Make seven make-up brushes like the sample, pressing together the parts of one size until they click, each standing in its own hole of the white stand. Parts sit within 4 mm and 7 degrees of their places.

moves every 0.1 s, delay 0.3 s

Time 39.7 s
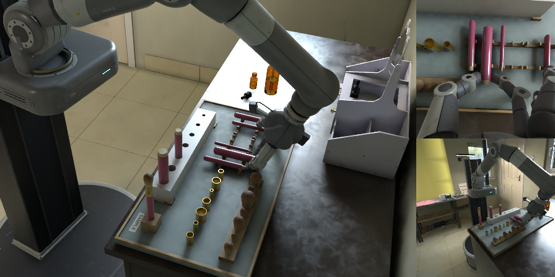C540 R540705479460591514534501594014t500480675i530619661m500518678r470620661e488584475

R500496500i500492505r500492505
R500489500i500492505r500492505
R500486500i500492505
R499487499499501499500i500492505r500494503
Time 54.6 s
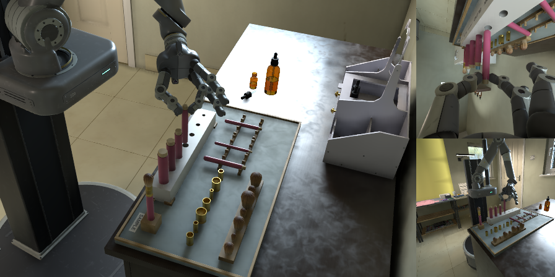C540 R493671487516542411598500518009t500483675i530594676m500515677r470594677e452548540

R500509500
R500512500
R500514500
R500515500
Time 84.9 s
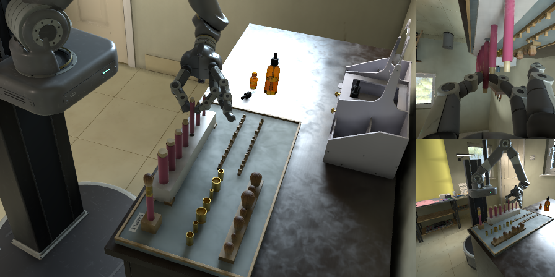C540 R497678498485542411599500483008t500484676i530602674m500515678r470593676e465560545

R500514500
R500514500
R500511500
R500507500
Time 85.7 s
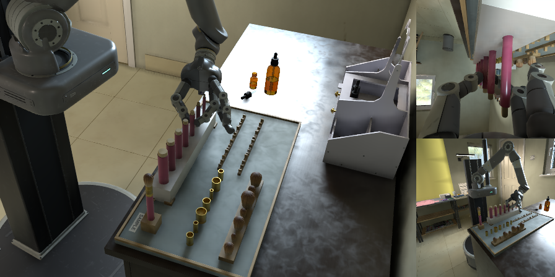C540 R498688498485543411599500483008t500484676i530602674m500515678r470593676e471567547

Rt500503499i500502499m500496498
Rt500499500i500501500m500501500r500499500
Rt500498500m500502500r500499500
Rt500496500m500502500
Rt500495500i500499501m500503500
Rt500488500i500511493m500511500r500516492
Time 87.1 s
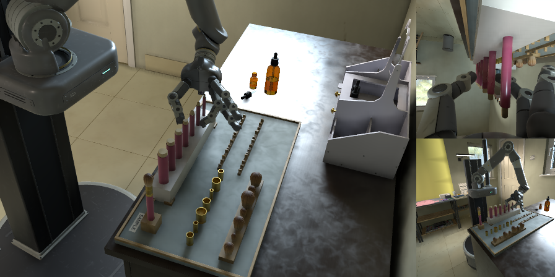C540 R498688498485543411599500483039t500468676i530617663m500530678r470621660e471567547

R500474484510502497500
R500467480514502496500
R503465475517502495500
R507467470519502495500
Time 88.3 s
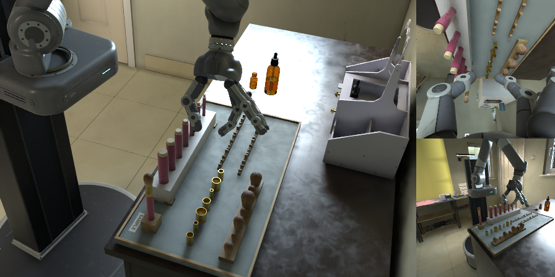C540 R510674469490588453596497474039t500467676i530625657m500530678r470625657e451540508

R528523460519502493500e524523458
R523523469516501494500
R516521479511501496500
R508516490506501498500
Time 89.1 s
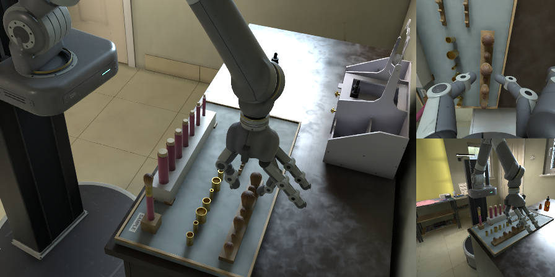C540 R531693441502600499594497467039t500467676i530625657m500530678r470625657e469556480

hold
hold
R500502500
R500506500
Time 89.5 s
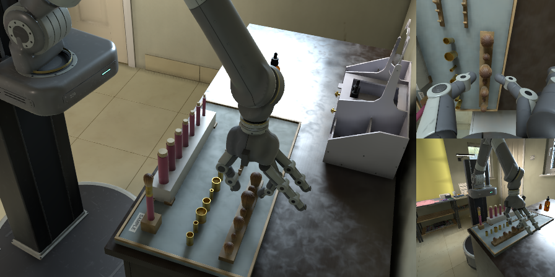C540 R532694441503600499594497466039t500467676i530625657m500530678r470625657e469556480

R500509500
R500510501
R500509500
R500506500
hold
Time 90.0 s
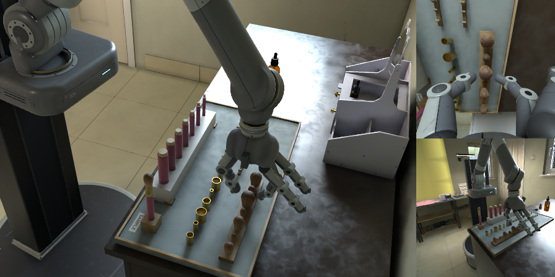C540 R532696441503600499594497466039t500467676i530625657m500530678r470625657e470557479

hold
hold
Rt500505500m500495500
hold
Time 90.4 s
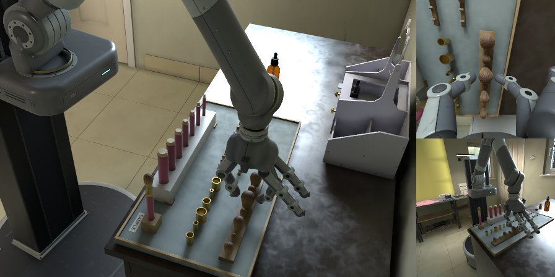C540 R532699441503600499594497466039t500467676i530625657m500530678r470625657e471559479

Rt500505500
Rt500505500m500495500
Rt500505500m500495500
Rt500502500m500499500
Rt500515494i500497503m500477491r500497503
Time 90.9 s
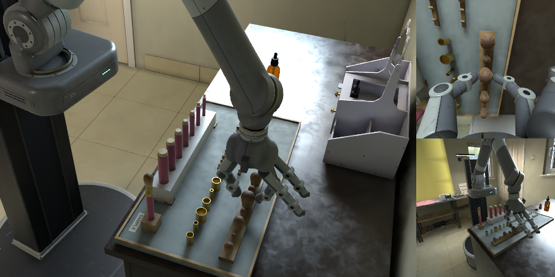C540 R532699442503600499594497466031t500471676i530625657m500526678r470625657e471559479

Rt500531485i500494505m500455475r500493506
Rt500542476i500493506m500441459r500493506
Ri500492506r500492506
Ri500492506r500492506
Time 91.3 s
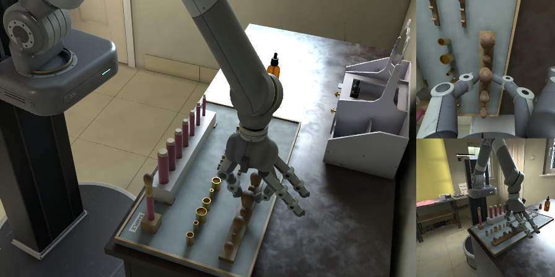C540 R532698441503600499594497466025t500475676i530624658m500523678r470624658e471559479

Rt500540478i500492506r500492506
Ri500492505r500492505
Ri500492505r500492505
Ri500492505r500492505
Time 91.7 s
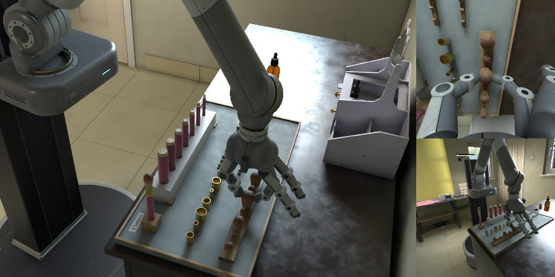C540 R532699441503600499594497466023t500477674i530614665m500523677r470614665e471559479

R500496500i500492505r500492505
R500488500i500492505r500492504
R498485499i500492504r500495502
R495489498
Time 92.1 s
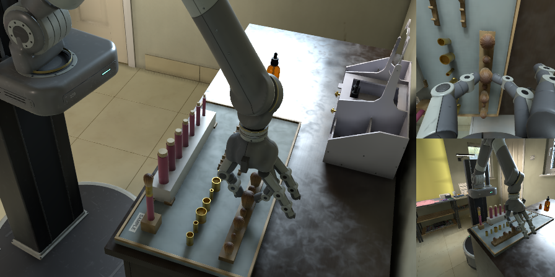C540 R532698441503600499594497466023t500477674i530604672m500523677r470604672e471558479

R486493495r500496502
R475492491i500498501
R465490487
R457490484
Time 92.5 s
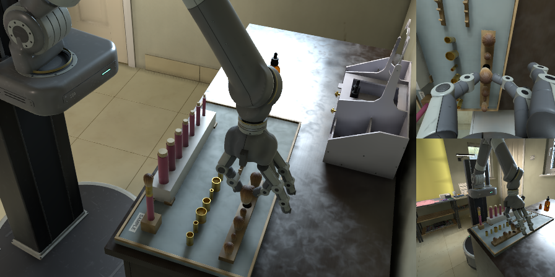C540 R530693441503600499594497467023t500477674i530596676m500523677r470598675e468556479

R457494484
R464498487
R476502492
R488505496
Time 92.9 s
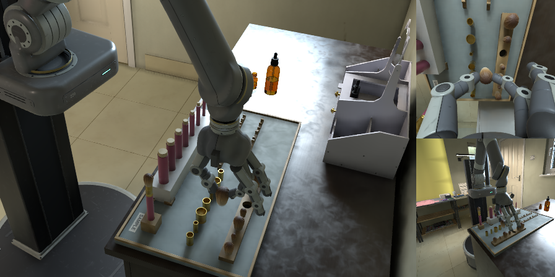C540 R513689435504600499594496466023t500477674i530595676m500523677r470595677e459549478

R495504498
hold
hold
hold
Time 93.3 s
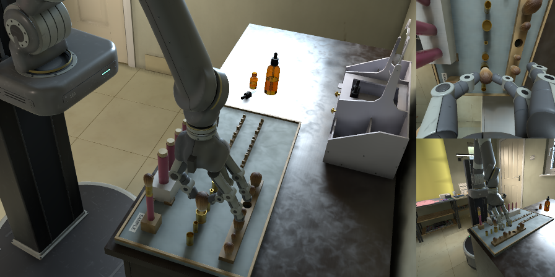C540 R504691432503600499594497467023t500477674i530595676m500523677r470595677e454547475

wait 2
R500502500500500499500
R500504500
R500506500500500498500
R499507500
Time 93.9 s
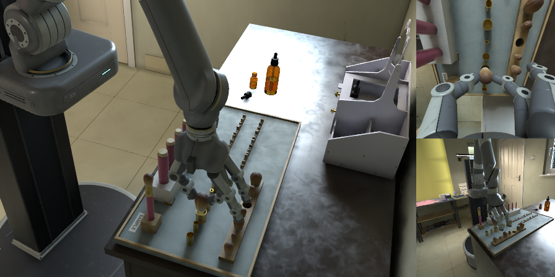C540 R504691431503600499594497466023t500477674i530595676m500523677r470595677e454547475

R499508500500500499500
R500509501
R500509501
R500510500
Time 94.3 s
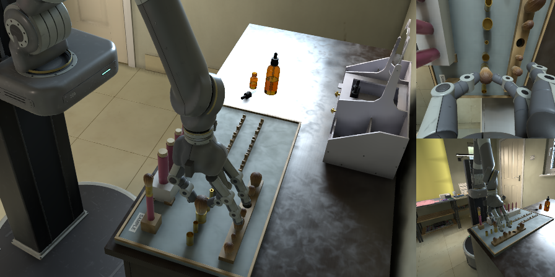C540 R504693431506600499594494466023t500477674i530595676m500523677r470595677e454547474

hold
hold
hold
R500509501
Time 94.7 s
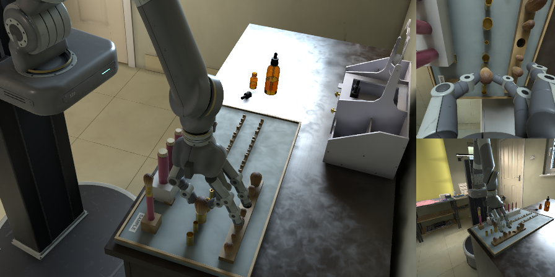C540 R504694431506600499594494466023t500477674i530595676m500523677r470595677e454548473

R500510501
R499512500
R499510500
hold
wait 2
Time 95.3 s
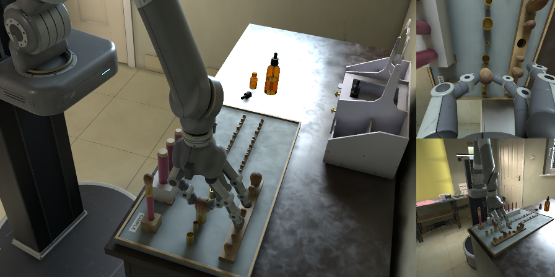C540 R504695432506600499594494466023t500477674i530595676m500524677r470595677e454548473

R499502500
R499494500
R498488501
R495483504t500535482i500497501m500446466r500498501
R490474509t500531486i500494502m500452473r500495502
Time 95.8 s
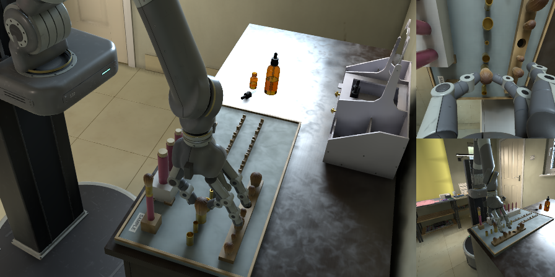C540 R504694432506600499594494467023t500477674i530595676m500523677r470595677e454548473

R484463513t500526489i500492503m500459479r500493503
R478454518t500521492m500466485r500495502
R476451521t500525490i500499500m500461481r500499500
R475451524t500529487i500504499m500456476r500503498
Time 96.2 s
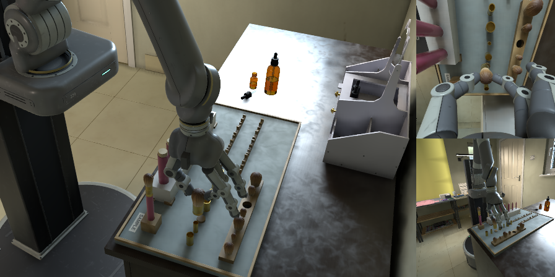C540 R502687433506600499594494466023t500477674i530593677m500523677r470593677e448543477

R475455525t500534483i500505498m500451470r500504498
R475468523t500537480i500505498m500446465r500504498
R477482520t500540477m500442460r500503499
R484494513
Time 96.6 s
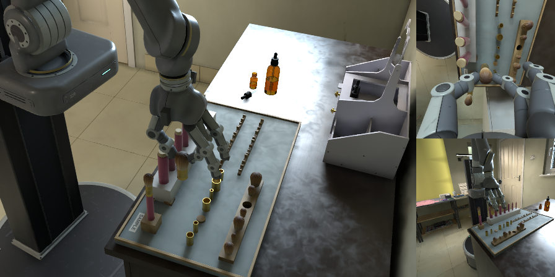C540 R490663444507600498594493467023t500476675i530590678m500523677r470590678e422531494

R491501507
R497503502t500538480m500444463
Rt500533483i500496501m500449469r500496502
Rt500528487i500492503m500455476r500492503
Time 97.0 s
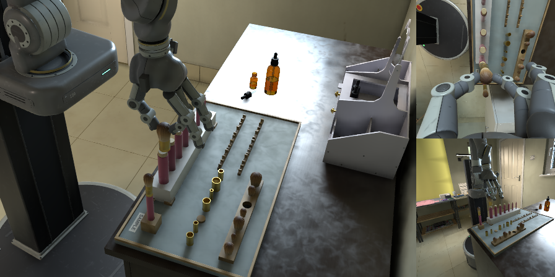C540 R482656451507600498594493466023t500477674i530593677m500523677r470594677e413530500

Rt500523490i500492503m500462482
Rt500518493i500497501m500470487r500496501
Ri500503499r500502499
Ri500506498r500505498
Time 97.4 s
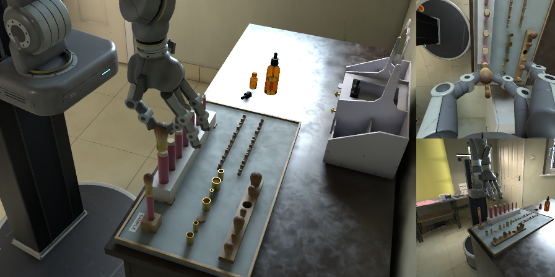C540 R481657452506600499594494466023t500477674i530590678m500523677r470591678e413530500

R500500500500500499500
Rt500519493i500504498r500505498
hold
hold
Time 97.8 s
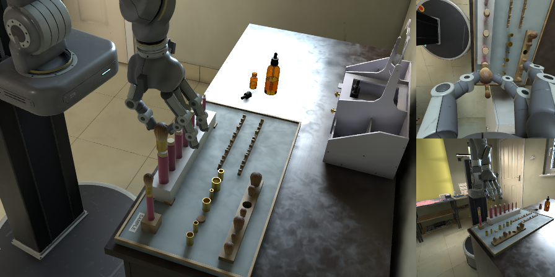C540 R481657452506600499594494466024t500476675i530589678m500523678r470589678e413530500

R500502500
R500503500
R501506500
R501507500499500500500
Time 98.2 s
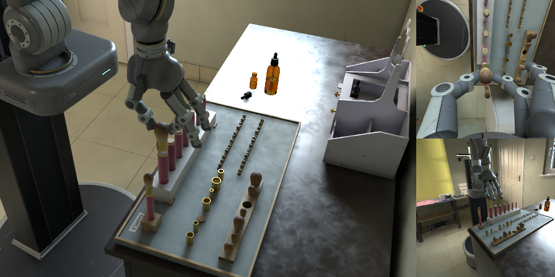C540 R481657452507600499594493467024t500476675i530593676m500523678r470593677e413530500

R500508500
R500507500
R500505500
R500503500
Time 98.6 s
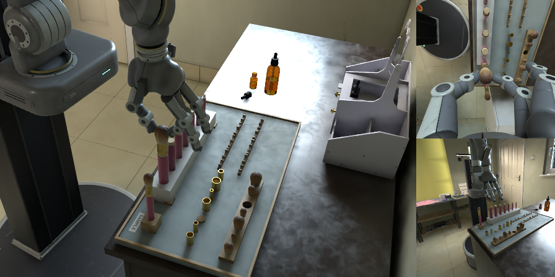C540 R481659451506600498594493467024t500476675i530593676m500523678r470593677e414530499

R500502500t500522491i500501500m500467485r500501500
Rt500526489m500461481
Rt500530486m500456476
Rt500534483m500450470
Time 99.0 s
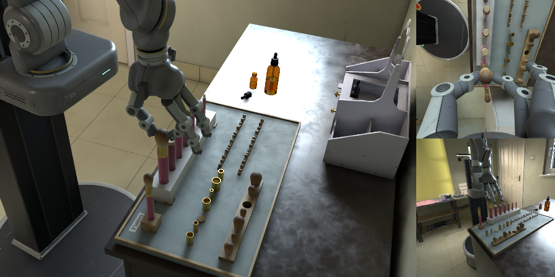C540 R481661452507600498594493467024t500476675i530593676m500523678r470593677e415530498

Rt500537480m500446465
Rt500540477m500442459
R500500500m500442460
hold
Rt500539478
hold
Rt500534482m500448468
Rt500515494m500475490
Rt500499500m500500501
Rt500498500m500501500
Rt500497500m500502500
Rt500497500m500503500
Rt500494501i500513494m500504500r500512493
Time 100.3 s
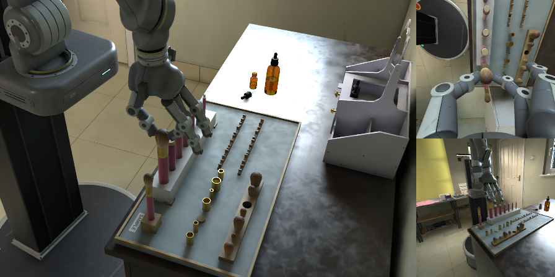C540 R481661451507600498594493467026t500475674i530594676m500525678r470595677e415530498

Rt500494501i500520489m500504500r500519490
Ri500523486r500520488
Rr500517488
Ri500511491r500507494
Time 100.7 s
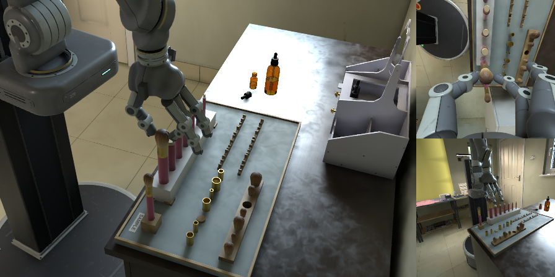C540 R481661451507600498594493467032t500472675i530597675m500528678r470596676e415530498

R504503505i500507494r500507495
R509508512
R521514515500500501500i500503497r500506495
R533519515501500502500r500507494
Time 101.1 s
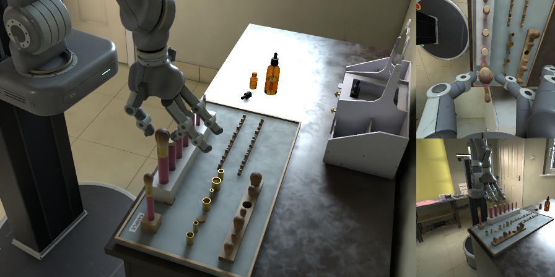C540 R481661451507600498594493467039t500468675i530619662m500530678r470614666e415530498

R545524511
R551526505
R553526502500500500500
R555525501
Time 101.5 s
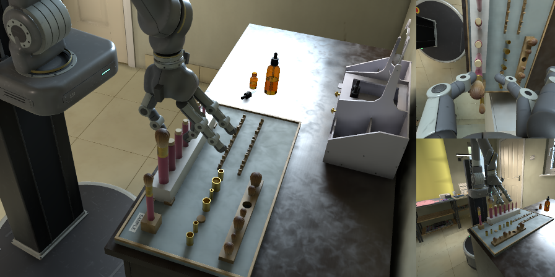C540 R490667457505600499594495466039t500468675i530624658m500530678r470621660e424531495

R555526500
R554526500
R547525499500500499500
R539525500
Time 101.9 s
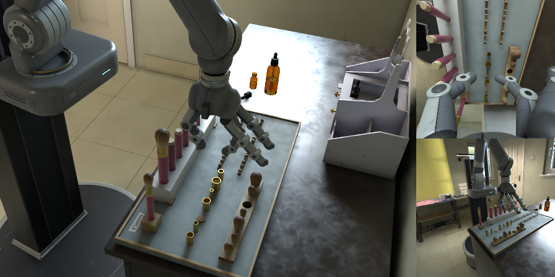C540 R514679459503600499594497466039t500468675i530624657m500530678r470625657e448540489

R525520499
R512513499
R504506499
R500502500
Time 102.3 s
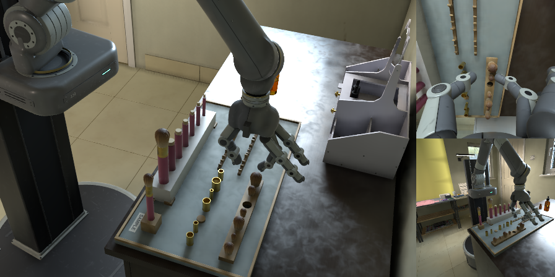C540 R535691459502600499594498466039t500468675i530624657m500530678r470625657e467553485

hold
hold
hold
R500502499t500501500m500498500
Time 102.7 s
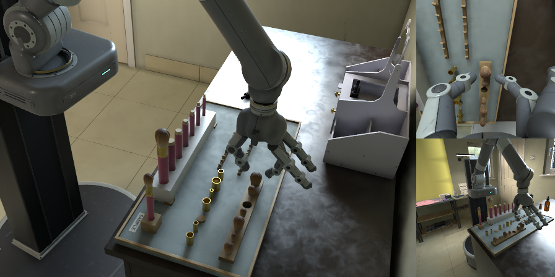C540 R538695459503600499594497466039t500468675i530624657m500530678r470625657e470556484

R500505499t500504499i500499501m500493498r500499501
R499508499t500501500i500501500m500498500r500500499
R499510499t500506499i500498503m500490498r500498501
R499508500t500499501i500501500m500502501r500501499
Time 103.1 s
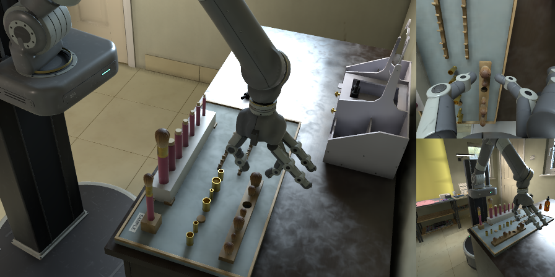C540 R538695459504600499594496466039t500468675i530624657m500530678r470625657e470556484

R500505500t500499501r500505496
R500503500r500505496
Rr500503497
hold
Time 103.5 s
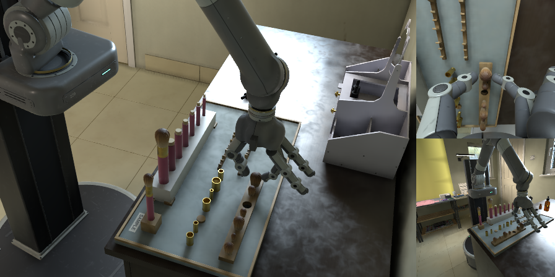C540 R538699459504600499594496466030t500471675i530624658m500524677r470620661e472558483

Rm500501500r500501499
Rt500504500m500496500r500502498
Rt500505500m500495500
Rt500505500
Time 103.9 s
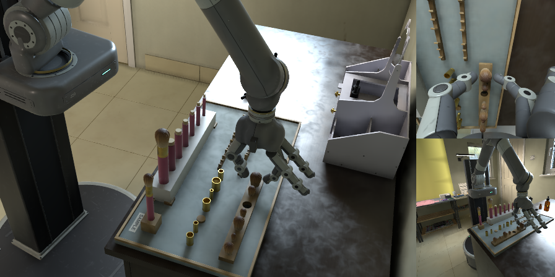C540 R538699459504600499594496466035t500470676i530625657m500528678r470622659e472558483

Rt500505500m500495500
Rt500505500m500495500
Rt500501500m500499500
Rt500515494i500496503m500476490r500501499
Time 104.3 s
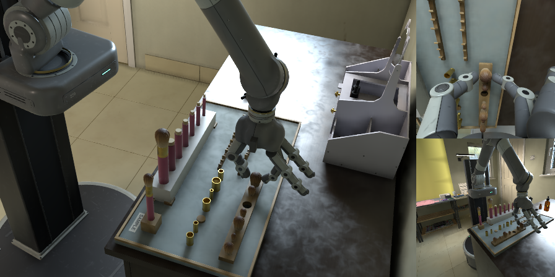C540 R538699459504600499594496466027t500473676i530625657m500524678r470622660e472558483

Rt500531485i500493506m500454474r500498502
Rt500541476i500493506m500442458r500494505
Ri500492506r500492506
Rt500541477i500492506m500442459r500492506
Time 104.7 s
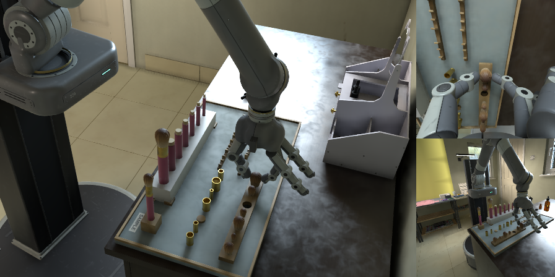C540 R538699459504600499594496466023t500476676i530624657m500522678r470621660e472558483

Rt500540477i500492506r500493505
Ri500492505r500493504
R500498500i500492505m500442458r500494504
R500491500i500492505r500494503
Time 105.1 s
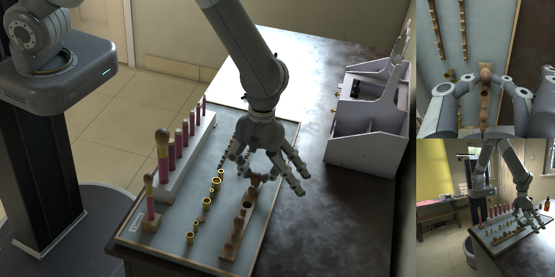C540 R538699459504600499594496466020t500478675i530614666m500521677r470612667e472558483

R499485500i500492505r500494503
R494486500i500492504
R488490499i500495502r500494503
R473490497i500497501r500494503
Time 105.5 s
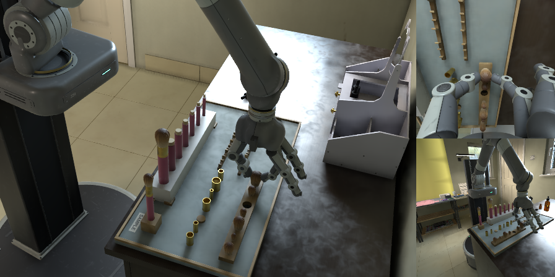C540 R538698459504600499594496466020t500478675i530605671m500521677r470606671e471557484

R459489497i500496501
R454491497
R459496497r500497501
R474502498500500501500
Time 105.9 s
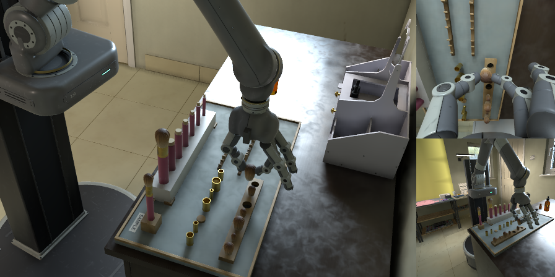C540 R531693458504600499594496466020t500478675i530598675m500521677r470599675e465552484

R487504499
R496503499
R499501500
hold
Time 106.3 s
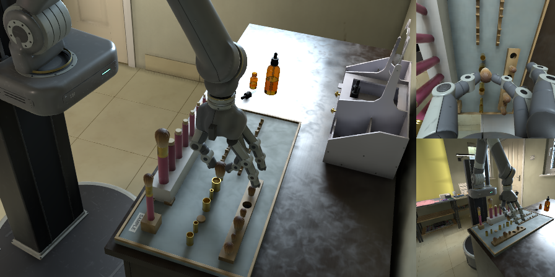C540 R514691457504600499594496466020t500478675i530594676m500521677r470594676e455545484

hold
hold
R500501499
R500503499
